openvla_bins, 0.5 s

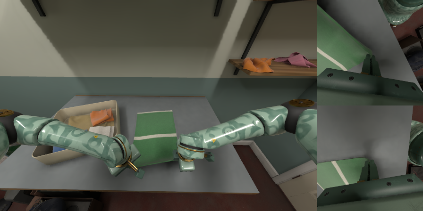R 103 254 492, 0 63 78, 3 78 -63, 3. L -128 266 475, 0 64 77, -76 50 -41, 3. Base. Head 0 40. Camera 558, 0 -77 -64

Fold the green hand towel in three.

126 71 136 112 129 129 1 127 72 136 111 111 109 2 128 128 128 128 128
